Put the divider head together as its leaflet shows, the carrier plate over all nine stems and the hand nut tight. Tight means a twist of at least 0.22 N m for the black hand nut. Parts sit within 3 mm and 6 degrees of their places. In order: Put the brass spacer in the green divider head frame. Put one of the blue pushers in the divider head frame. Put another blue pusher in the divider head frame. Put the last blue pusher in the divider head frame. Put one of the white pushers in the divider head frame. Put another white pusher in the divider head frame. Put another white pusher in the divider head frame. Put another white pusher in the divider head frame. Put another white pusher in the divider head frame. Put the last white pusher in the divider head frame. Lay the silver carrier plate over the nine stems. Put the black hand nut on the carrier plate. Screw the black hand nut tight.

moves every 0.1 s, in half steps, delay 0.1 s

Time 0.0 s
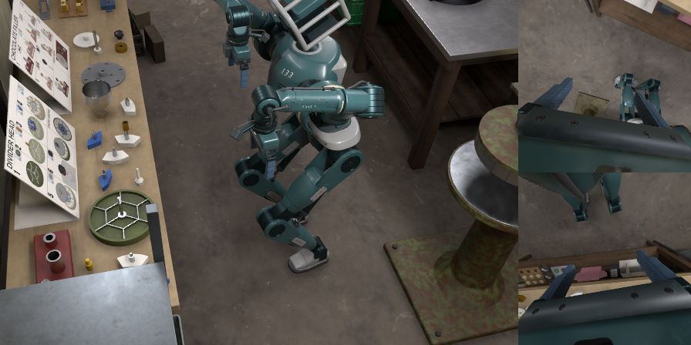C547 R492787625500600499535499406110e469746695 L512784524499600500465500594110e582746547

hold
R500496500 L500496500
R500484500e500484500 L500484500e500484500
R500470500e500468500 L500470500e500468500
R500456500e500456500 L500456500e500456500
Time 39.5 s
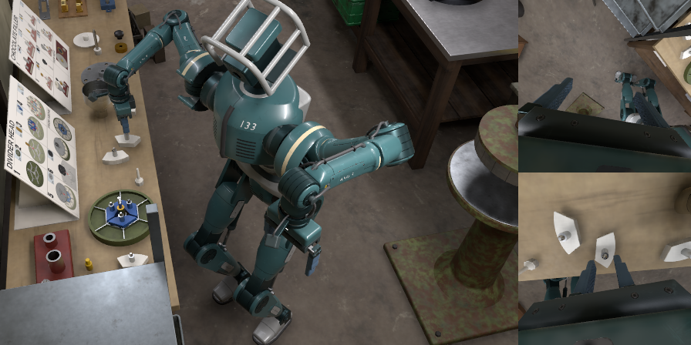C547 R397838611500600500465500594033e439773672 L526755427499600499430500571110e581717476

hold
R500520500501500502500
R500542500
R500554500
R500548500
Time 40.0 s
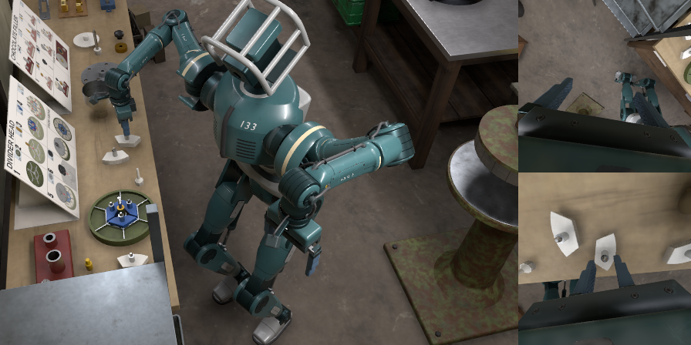C547 R397843611500600500465500594033e437773671 L526755427499600499430500571110e581717476

R500530500
hold
hold
hold
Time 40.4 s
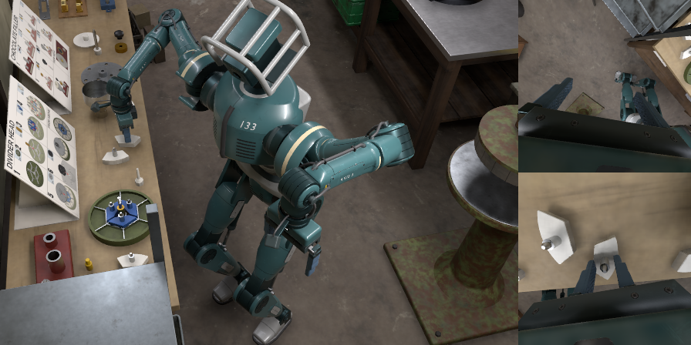C547 R397848611500600500465500594033e436772671 L526755427499600499430500571110e581717476

R500500500500500500467
hold
hold
hold
hold
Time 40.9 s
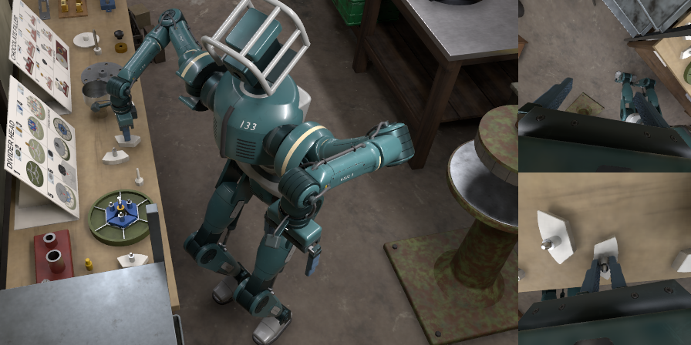C547 R397849611500600500465500594016e436772671 L526755427499600499430500571110e581717476

hold
R499484498
R499458498e513508505
R500428500e519508506
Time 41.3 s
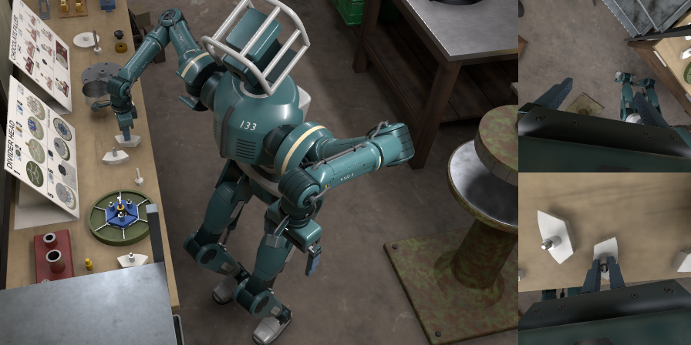C547 R397846611500600500465500594015e437773671 L526755427499600499430500571110e581717476

R500406500e516508506
R502392492e500506500
R504388478500502500500e481506494
R511404449500506500500e448500480
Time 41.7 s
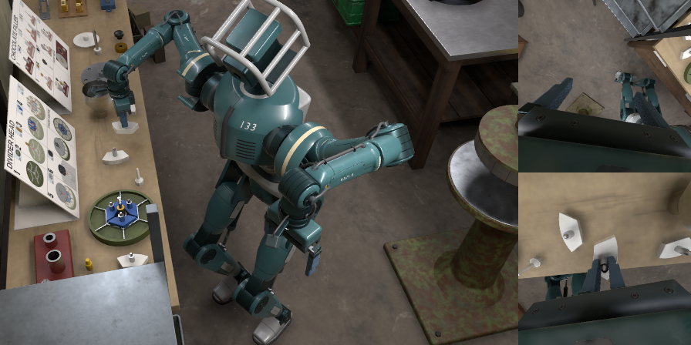C547 R397826610499600500465500594015e438774672 L526755427499600499430500571110e581717476

R519436414499512498500e411490462
R525466391501514497500e387488442
R528486379502516499500
R527494377500516500500
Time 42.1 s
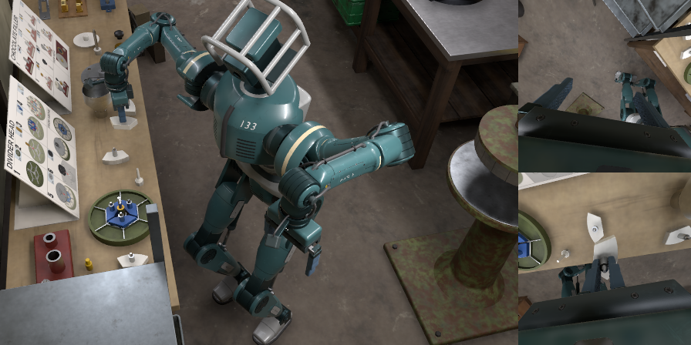C547 R401814592500600500473500596015e417772660 L526755427499600499430500571110e581717476

R528500379497516499500
R528500381497516499500
R527502380500516500500
R527510380500516500500e428486367
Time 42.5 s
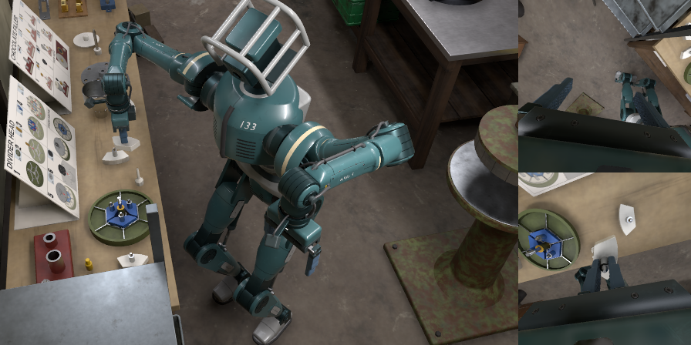C547 R407814567500600500484500599015e396770636 L526754427499600499430500571110e581717476

R528520381498516501500e445490370
R523540407498512501500
R515566444499508498500
R504574478
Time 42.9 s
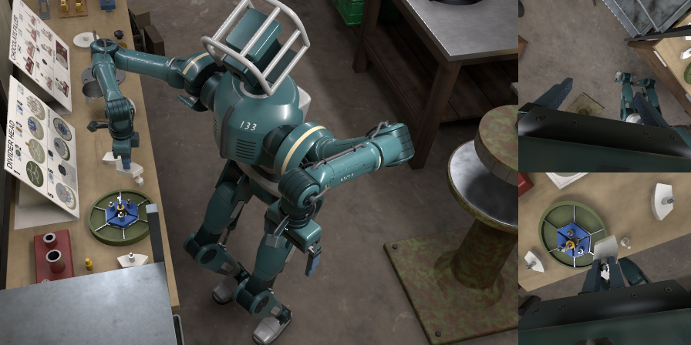C547 R412820545500600501493499600015e388771614 L526755427499600499430500571110e581717476

R499566496
R498542501498500501500
R499520503
hold
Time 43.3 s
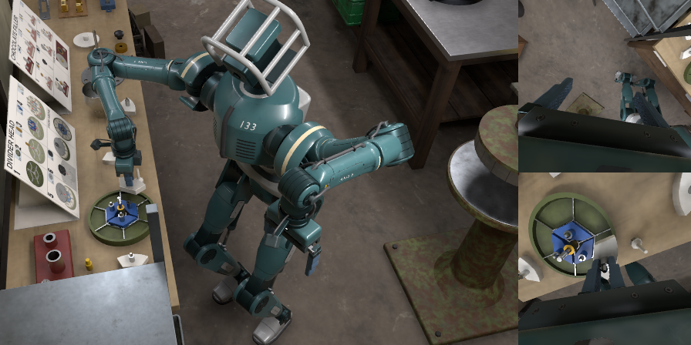C547 R412832543500600500494500600015e388774614 L526755427499600499430500571110e581717476

hold
hold
hold
R498516497
R497532492
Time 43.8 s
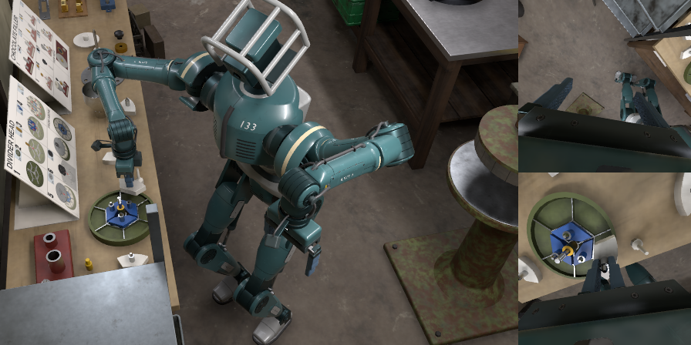C547 R412832544500600500494500600015e388775614 L526755427499600499430500571110e581717476

R498538494
R501534497
R500534500
R500534500
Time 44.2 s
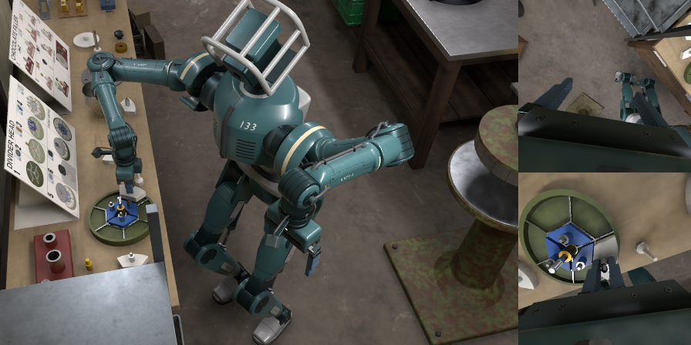C547 R412840542500600500494500600015e388778613 L526755427499600499430500571110e581717476

R500520500
R500506500
hold
hold
R500500500500500500518
